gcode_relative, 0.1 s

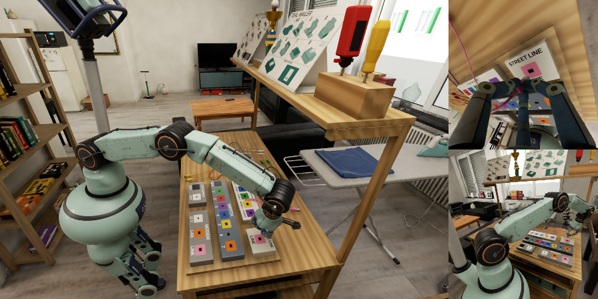R 585 -268 931, 1 33 -94, -87 -47 -17, 6, tips 0 -13 145, 6 4 143, -11 7 145. Base. Camera 353 -772 1580, 14 85 -50, 99 -16 0

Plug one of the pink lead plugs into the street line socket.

G91 G1 X-0.4 Y0.4 Z-2.6 A0.2 B-0.9 C0.0 S0.0
